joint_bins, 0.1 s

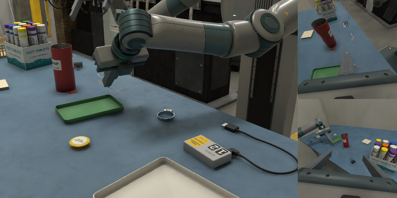R joints 6 50 41 127 -93 87 7, 512 -457 183, 76 45 -47, 37 -89 -25, 128. L joints 74 -5 -46 38 -92 91 -75, 723 -146 47, -25 -67 -70, -94 35 0, 0. Torso joints 617. Camera 1337 536 383, -70 -60 -40, -65 76 -2

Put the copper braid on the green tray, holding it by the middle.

128 128 128 128 128 128 128 255 126 133 129 138 125 120 144 0 128
